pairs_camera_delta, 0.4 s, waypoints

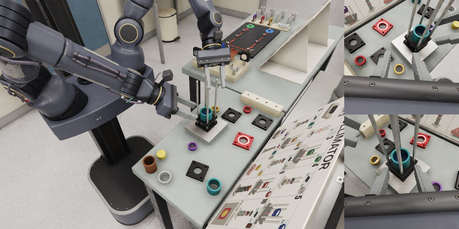R 66 -12 746, 86 35 38, 1 72 -69, 46. L 151 -101 787, 8 99 -7, -100 9 4, 38. Base. Camera 630, -9 -69 -72

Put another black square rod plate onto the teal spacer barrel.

R: position x=-40 y=+49 z=-31 rotation rx=+1.2 ry=+5.2 rz=+9.3 grip=+18 | L: position x=+0 y=+0 z=+0 | base forward=+0 left=+0 turn_left=+0.0
